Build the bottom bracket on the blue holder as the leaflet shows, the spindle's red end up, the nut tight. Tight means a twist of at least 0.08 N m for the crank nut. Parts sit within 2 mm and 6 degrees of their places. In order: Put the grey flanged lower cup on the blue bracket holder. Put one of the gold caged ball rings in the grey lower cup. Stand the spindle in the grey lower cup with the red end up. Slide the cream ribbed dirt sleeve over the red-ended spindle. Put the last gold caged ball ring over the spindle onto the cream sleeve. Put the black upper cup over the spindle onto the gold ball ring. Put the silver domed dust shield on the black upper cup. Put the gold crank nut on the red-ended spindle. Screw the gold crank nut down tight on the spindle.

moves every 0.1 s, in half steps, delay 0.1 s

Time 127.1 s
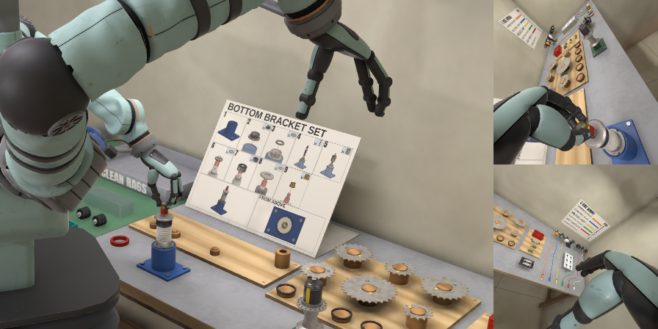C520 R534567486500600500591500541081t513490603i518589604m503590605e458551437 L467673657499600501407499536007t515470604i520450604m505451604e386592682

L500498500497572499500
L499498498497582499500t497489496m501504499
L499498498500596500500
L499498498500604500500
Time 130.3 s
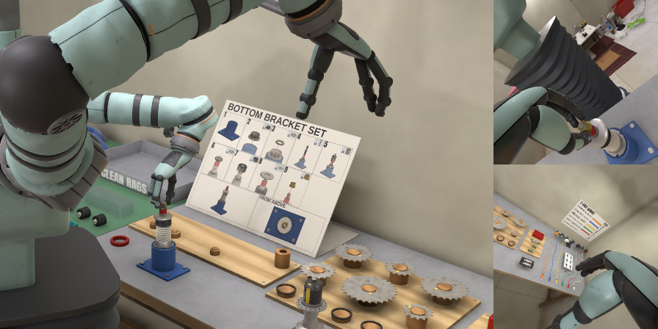C520 R534567486500600500591500541081t513490603i518589604m503590605e457551437 L467674657499600501543500590016t512474604i520446605m506446605e408626675

L497498499499394498500
L497496499499394498500t500502500i500499500m500499500e409520484
L499496498501394497500
L499498498502394499500
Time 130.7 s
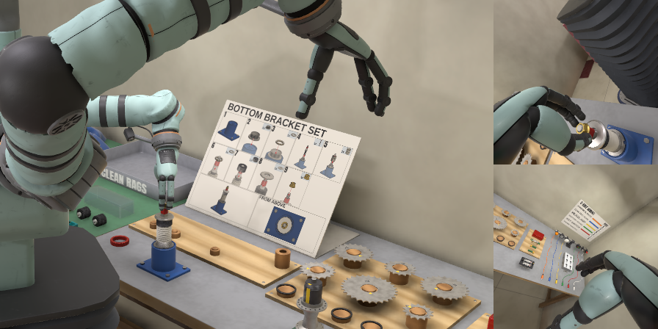C520 R534567486500600500591500541081t513490603i518589604m503590605e458551437 L467674657499600500463500593018t512475604i520445605m506445605e390631673

L499498498499394498500e426512474
L499498498501394497500e440520469
L498498496501394497500
L500496496501394497500e480542463
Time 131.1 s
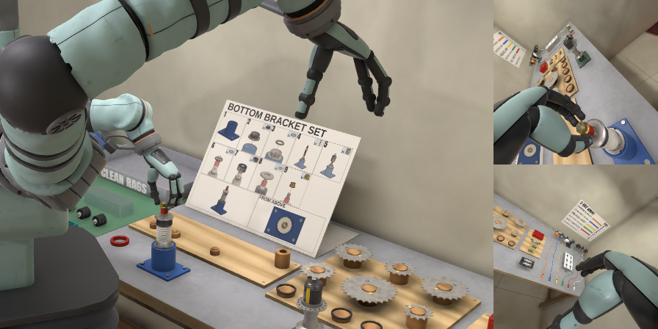C520 R534567486500600500591500541081t513490603i518589604m503590605e458551437 L467674658499600500404499527020t512477604i520444605m506444605e372634667

L501496497502394499500
L502496499502394499500e530574451
L502496499502394499500
L502496499503394501500t500501501e577592421
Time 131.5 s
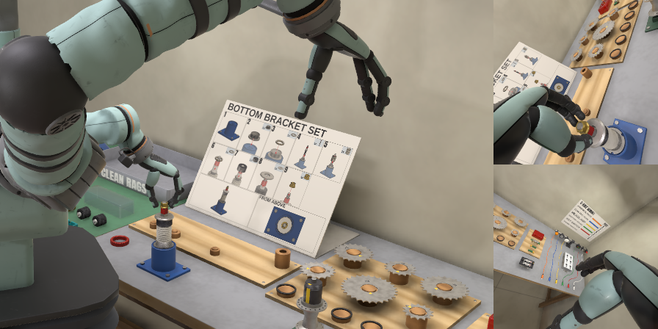C520 R534567485500600500591500541081t513490603i518589604m503590605e458551437 L467674657500600499410499457020t512477604i520444605m506444605e374645659

L502496499503392501500
L503496496503392501500
L503496496504398503500
L500496496504432503500
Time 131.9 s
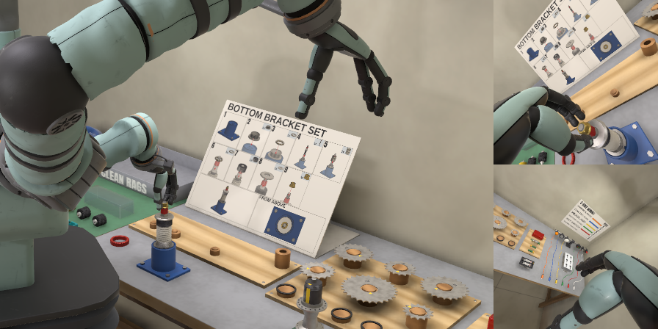C520 R534567486500600500591500541081t513490603i518589604m503590605e458551437 L467674658502600498480499402021t512478605i520444605m506444605e400668627

L500496496504474503500
hold
L496498502
hold
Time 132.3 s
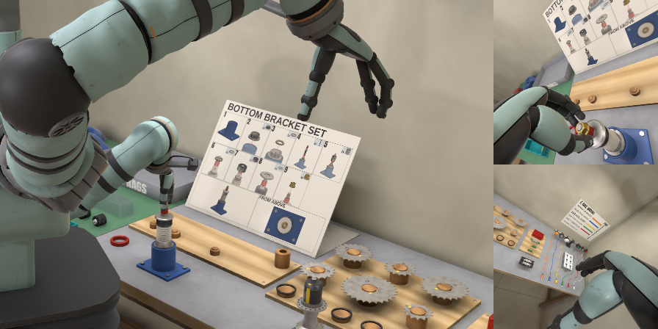C520 R535567485500600500591500541081t513490603i518589604m503590605e458551437 L467673657501600500501500400021t512478605i520444605m506444605e405669622

hold
L499498498500504500500t501494500i500503501m500503501
L500498500500508500500m500504501
L500496500500506500500t500494500i500505500m500505500
